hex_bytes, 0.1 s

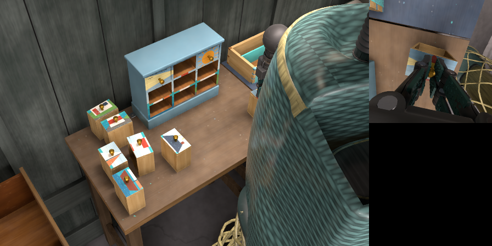R 284 977 988, 0 100 0, 49 0 -87, 9. Camera 1899, 0 75 66, 100 0 0

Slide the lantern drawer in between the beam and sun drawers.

7FA7FE7CB80C8057F1FFF
